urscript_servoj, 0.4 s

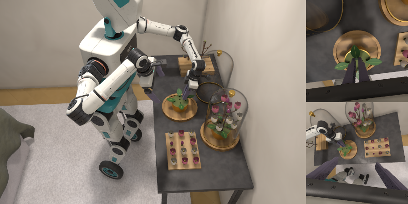R joints 125 63 -86 115 -58 89 -129, 385 -191 446, 21 37 -90, 18 -92 -34, 128. L joints 73 26 -81 84 88 -92 81, 449 95 112, -21 -9 -97, 39 -92 0, 9. Torso joints 390. Base. Camera 677 -1008 1336, -24 61 -75, 93 36 -1
servoj([2.1844, 1.1027, -1.4959, 1.9993, -1.0078, 1.5560, -2.2550]) # right
rq_move(0) # right
servoj([1.2720, 0.4540, -1.4222, 1.4718, 1.5313, -1.6001, 1.4075]) # left
rq_move(237) # left
set_torso([0.390])
set_base([0.000, 0.000, 0.0000])

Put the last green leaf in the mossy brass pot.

servoj([1.2534, 0.4499, -1.4297, 1.4601, 1.5150, -1.5824, 1.3987]) # left
rq_move(238) # left
set_base([0.000, 0.000, 0.0002])
